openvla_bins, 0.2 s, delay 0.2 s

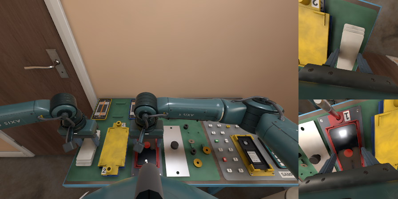R -10 171 500, 0 73 68, -100 0 0, 77. L -239 171 507, 1 73 69, -100 1 0, 55. Base. Head 0 43. Camera 503, 0 -73 -68

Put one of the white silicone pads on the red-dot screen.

129 121 124 128 128 128 179 128 128 128 128 128 128 120 128 128 128 128 128
